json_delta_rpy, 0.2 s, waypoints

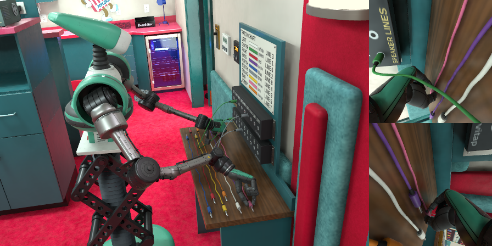R 534 -350 813, 0 -72 -70, 100 -1 1, 1, tips 15 35 124, 16 59 126, 6 44 72, -10 41 64, -21 40 57. L 545 260 813, 2 72 -69, -100 2 -1, 1, tips 15 -35 124, 15 -60 126, 7 -44 73, -10 -40 65, -21 -39 59. Base. Camera 217 -1347 1638, 8 91 -41, 99 -13 -8

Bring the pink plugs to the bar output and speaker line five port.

{"right": {"position": {"x": -1.1, "y": -0.1, "z": -1.3}, "rotation": {"roll": 0.1, "pitch": 0.3, "yaw": -0.1}, "grip": 0.00, "thumb": {"thumb_x": 2.0, "thumb_y": 14.9, "thumb_z": -5.0}, "index": {"index_x": 2.9, "index_y": -16.1, "index_z": -5.7}, "middle": {"middle_x": 1.0, "middle_y": 0.0, "middle_z": -3.0}, "ring": {"ring_x": 0.0, "ring_y": 0.0, "ring_z": -3.0}, "little": {"little_x": 0.4, "little_y": -0.1, "little_z": -1.2}}, "left": {"position": {"x": -1.4, "y": 0.3, "z": -1.7}, "rotation": {"roll": -0.1, "pitch": 0.5, "yaw": 0.1}, "grip": 0.00, "thumb": {"thumb_x": 1.8, "thumb_y": -12.6, "thumb_z": -4.0}, "index": {"index_x": 2.9, "index_y": 15.5, "index_z": -5.5}, "middle": {"middle_x": 0.0, "middle_y": 0.1, "middle_z": -2.9}, "ring": {"ring_x": 0.0, "ring_y": 0.4, "ring_z": -2.5}, "little": {"little_x": 0.6, "little_y": 0.0, "little_z": -2.5}}, "base": {"forward": 0.2, "left": 0.0, "turn_left": 0.0}}
